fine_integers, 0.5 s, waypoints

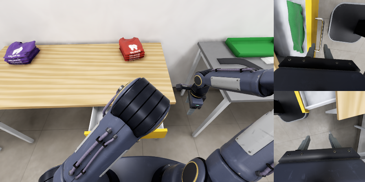R 408 -295 941, 0 0 -100, 99 -17 0, 66. L 300 58 815, 13 0 -99, -99 0 -13, 29. Base. Head -2 52. Camera 47 -5 1556, 61 -2 -79, -4 -100 0
40814,-29495,94095,-23977,-20273,6,6591,30045,5775,81457,-21517,21499,-1394,2948,0,0,0,-363,9070

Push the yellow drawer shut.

40744,-29886,94155,-24003,-20286,63,6591,29804,5673,81186,-21522,21502,-1425,2948,-25,-65,-1,-291,9106
